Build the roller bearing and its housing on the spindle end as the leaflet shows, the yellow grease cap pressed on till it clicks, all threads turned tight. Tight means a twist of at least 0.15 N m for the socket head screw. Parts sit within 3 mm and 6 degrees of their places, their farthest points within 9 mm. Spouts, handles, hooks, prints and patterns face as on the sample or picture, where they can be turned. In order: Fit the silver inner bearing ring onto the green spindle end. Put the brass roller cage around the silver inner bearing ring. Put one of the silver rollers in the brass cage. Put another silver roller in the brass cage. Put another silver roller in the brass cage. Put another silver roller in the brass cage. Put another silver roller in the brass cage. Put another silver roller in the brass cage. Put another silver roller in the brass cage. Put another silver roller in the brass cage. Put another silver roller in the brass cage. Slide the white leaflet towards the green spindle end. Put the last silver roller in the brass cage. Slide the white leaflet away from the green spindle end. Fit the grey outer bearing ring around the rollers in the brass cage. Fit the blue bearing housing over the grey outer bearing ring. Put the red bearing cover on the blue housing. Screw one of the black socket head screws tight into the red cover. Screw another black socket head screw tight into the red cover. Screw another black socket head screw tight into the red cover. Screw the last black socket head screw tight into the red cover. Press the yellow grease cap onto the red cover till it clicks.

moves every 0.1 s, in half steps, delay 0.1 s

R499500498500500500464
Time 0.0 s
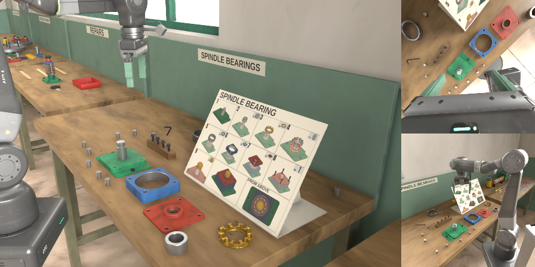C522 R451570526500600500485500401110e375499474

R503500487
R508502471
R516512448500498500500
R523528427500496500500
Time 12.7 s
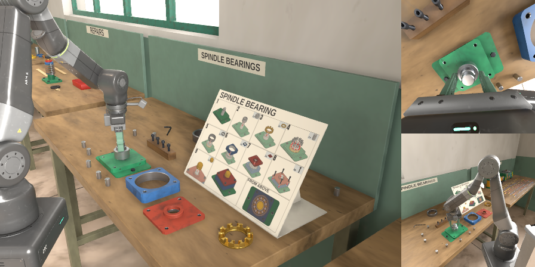C522 R429633546501600500519500402040e386506501

hold
R499504498
R499508498
R499510498
R499510498
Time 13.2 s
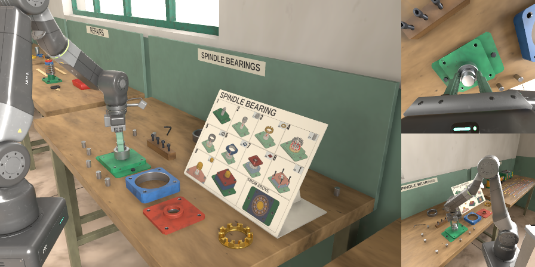C522 R429634546501600500519500402039e386506502

R499514498
R499520498
R499524498
R501530498
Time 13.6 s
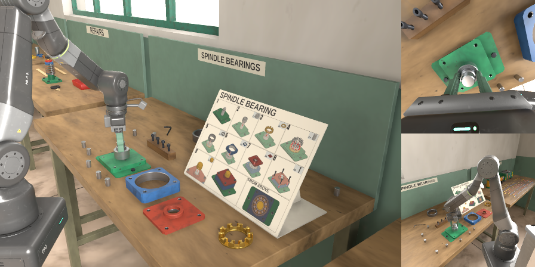C522 R429634546501600500520500402039e386506502

R501534498
R501536498
hold
R499526498
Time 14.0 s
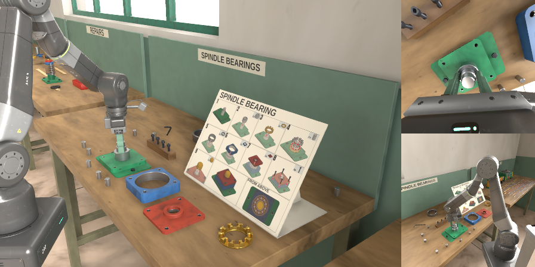C522 R429635546501600500520500402039e387506503

R499512498
R499498498
R499494498
hold
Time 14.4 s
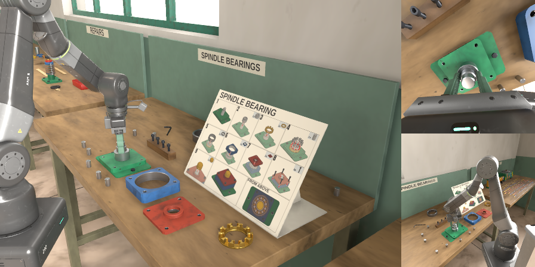C522 R429635546500600500520500402039e387506503

hold
hold
R503480495502500499540
R507460490502500499540
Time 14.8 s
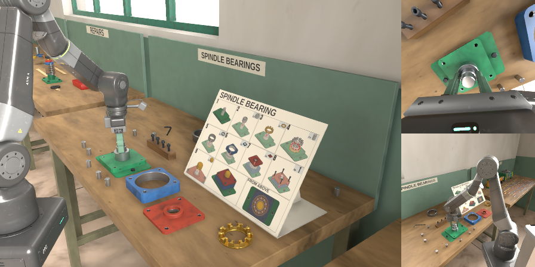C522 R429635546501600500519500402039e386506502

R520444469500500500540
R538440450500498500540
R555456430501494502540
R563480422500492500528
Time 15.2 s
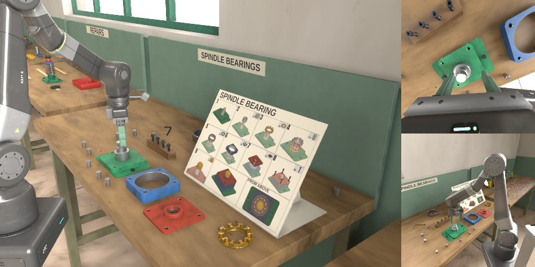C522 R433624540501600501520500402074e384503492

R567496419500492500500
R566506417498490501500
R566510417498490499500
R566510417499490498500
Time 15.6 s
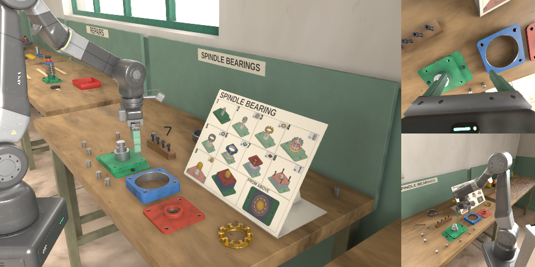C522 R446621525500600501526501403101e388502487

R566510417500488500500
R568510416498488501500
R568510416498490499500
R566510417499490498500
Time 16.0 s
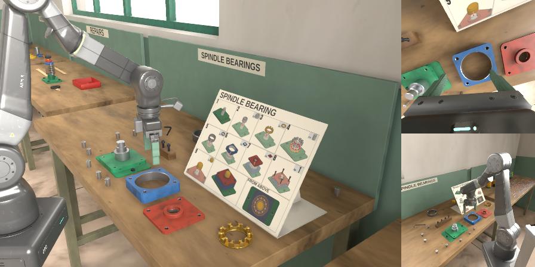C522 R463624505499600501535501406102e397504484

R566508417499490498500
R566508417499490498500
R566510417498488501500
R566510417498488501500
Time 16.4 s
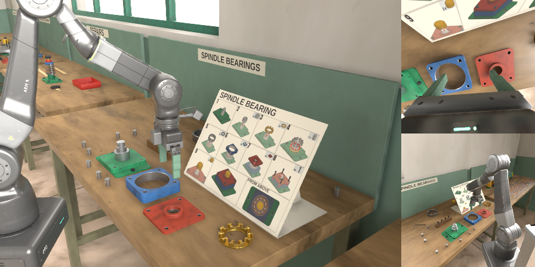C522 R478625487500600501542501409102e407507479

R567510419499490498500
R565508419499490498500
R564508418500490500500
R564512418500490500500
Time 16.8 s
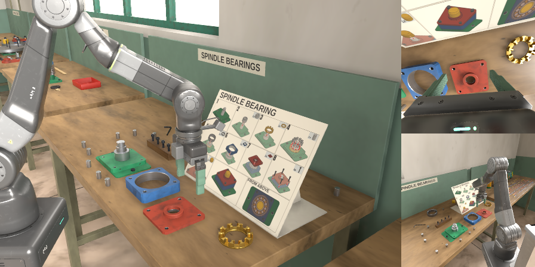C522 R493628468499600501550501413102e420512474

R565514419498490499500
R563516422498492499500
R557518428499494498500
R551520436499496498500
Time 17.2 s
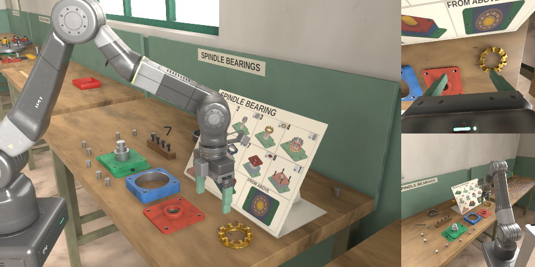C522 R508631450499600501556501417102e433520466

R535518455
R522516473
R507508490
R499504498
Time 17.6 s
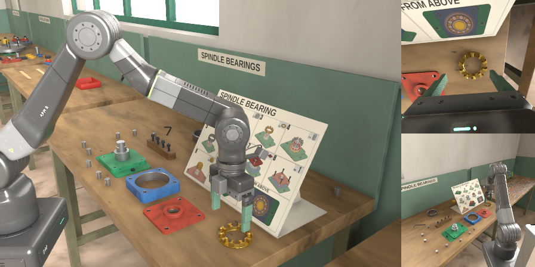C522 R516635440499600501557501418102e441527461

hold
R498498501
hold
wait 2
R497498503
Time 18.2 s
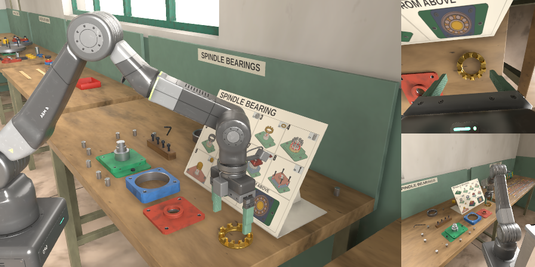C522 R516636439500600500557501418102e441528461

hold
hold
hold
R502502499500494500500
R503508497500486500500
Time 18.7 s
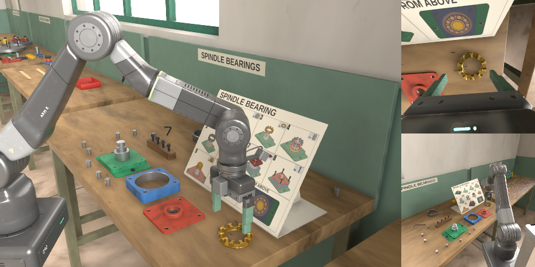C522 R516636440500600500557501418102e441527461

R505512496500478500500
R507512496500472500500
R507514496500470500500
R505516496499472498500
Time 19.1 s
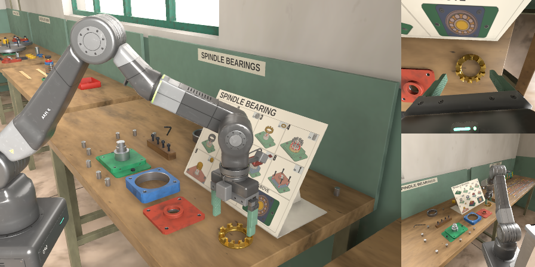C522 R518638439499600500570501428102e443529460

R503520497499482498500
R500526500500490500500
R500526500
R498522501
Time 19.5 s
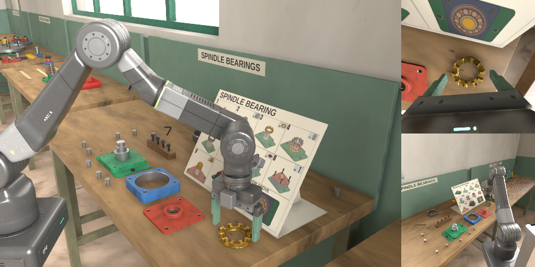C522 R519643438500600500580500439102e446532460

R498510501
R498502501
hold
R498498501500500500460
R498498501500500500460
R498498501500500500460
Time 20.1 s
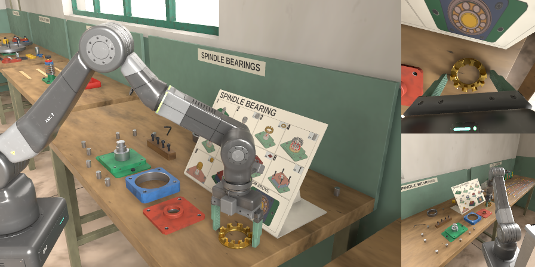C522 R519646438500600500580501440102e447534460

hold
R498498501499500498460
R498500501499500498490
R498500501500500500490
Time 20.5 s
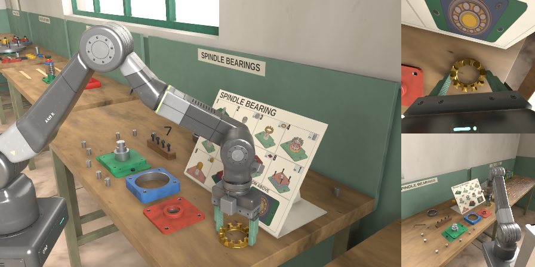C522 R519646438500600500580500440083e447533460

R498500501500500500490
hold
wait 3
R495486505
R487472514
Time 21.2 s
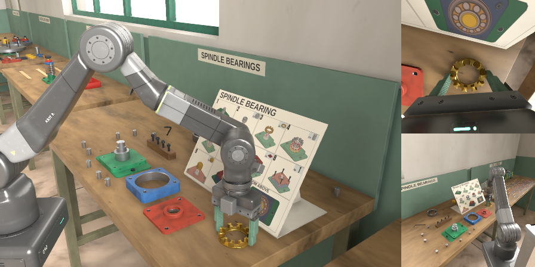C522 R519646438500600500580500440083e447534460

R469462536
R450462558
R440464573
R435470579
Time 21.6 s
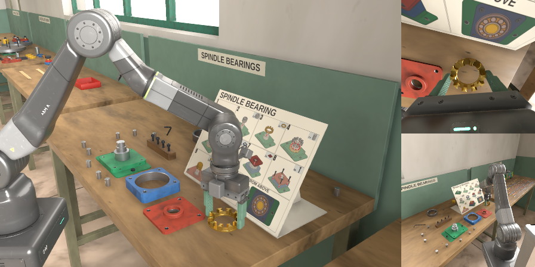C522 R511639448500600500580500440083e440526464

R433474579
R431478580
R431480580
R431480580
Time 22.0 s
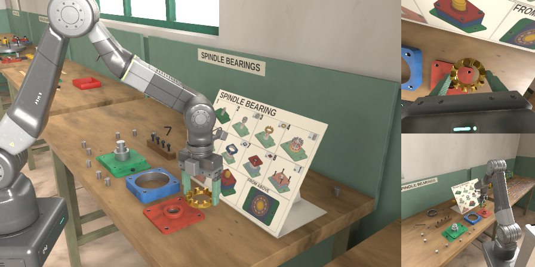C522 R496634466500600500580500440083e427516472

R431480580
R431482580
R433482579
R433482581
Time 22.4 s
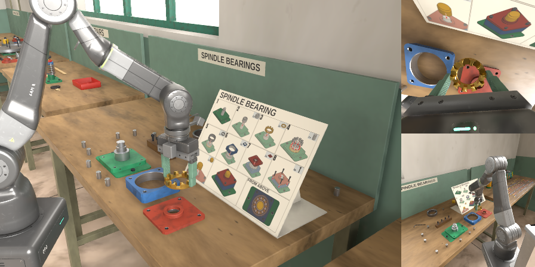C522 R483631481500600500580500440083e414510479

R431480580
R431480580
R431482580
R431482580
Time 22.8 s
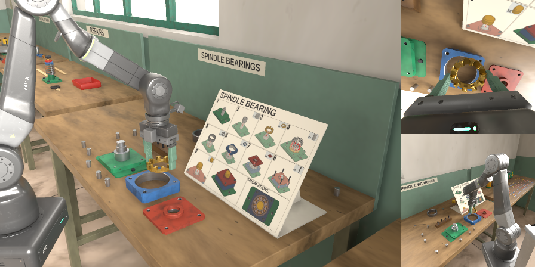C522 R466626501500600500580499440083e402505484

R433480579
R433482579
R433484579
R433484579
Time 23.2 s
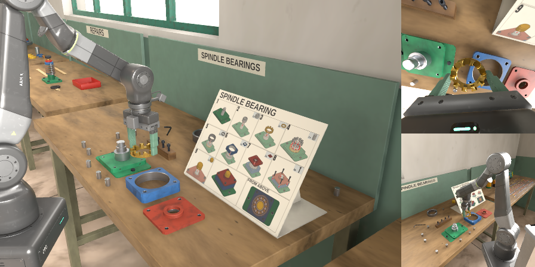C522 R451623519500600500580499440083e391503486

R433486581502498501500
R433490581
R438494576
R444498566
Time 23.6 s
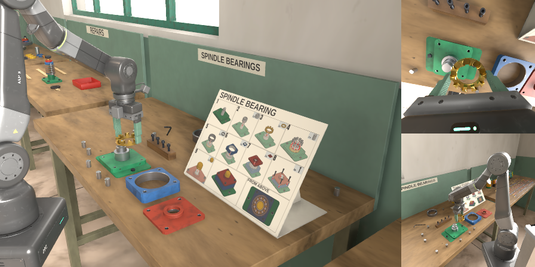C522 R436621537500600500580500440083e384502489

R459504547
R477510529
R491506513
R499500502500500500500
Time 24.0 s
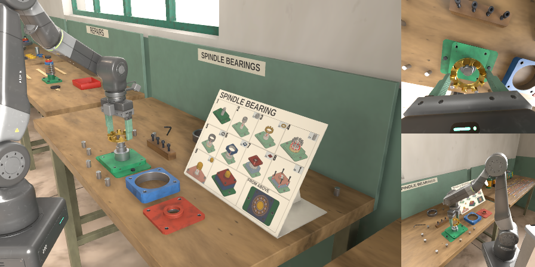C522 R429622546500600500580500440083e382503494

hold
R499498498
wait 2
R501498496
hold
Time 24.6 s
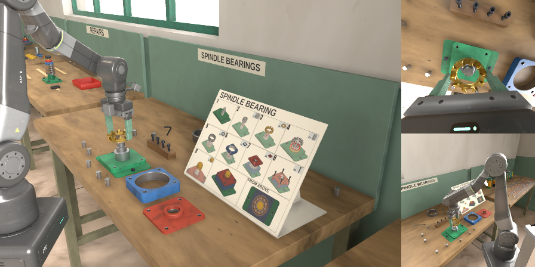C522 R428622546500600500580500440083e382503494

hold
hold
R501516498
R501534496
R499544498
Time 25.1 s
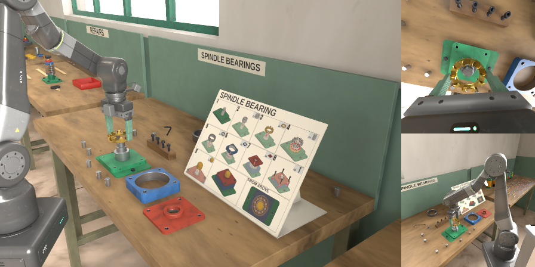C522 R429624546500600500580500440083e383503495

R499546498
R499538498
R499528496
R499528496
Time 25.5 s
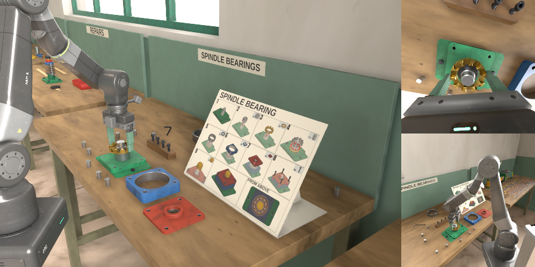C522 R429634546500600500580500440083e386506502

R499534498500500500500
R499528498
R499518498500500500515
R499508498
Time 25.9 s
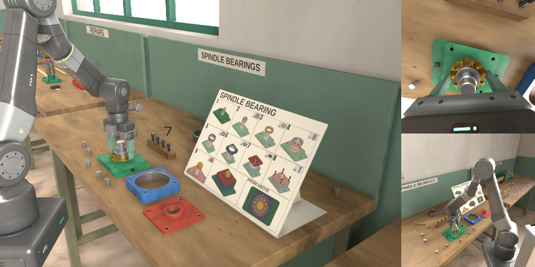C522 R429640546500600500580500440083e389508506

hold
hold
hold
hold
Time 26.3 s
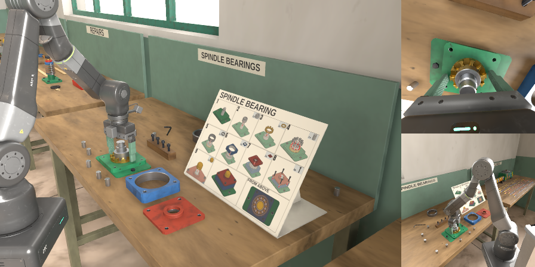C522 R429642546500600500580500440097e389509507

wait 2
R499484498
R497466497500500500460
R481450493500504500460
R461446488500508500460
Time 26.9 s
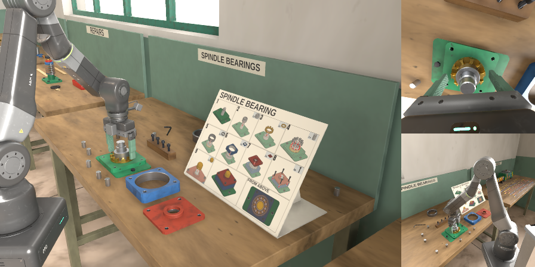C522 R429638546500600501580501440098e388507505

R432466482500514500500
R410490475500520500460
R410508475500522500470
R421514477500520500500
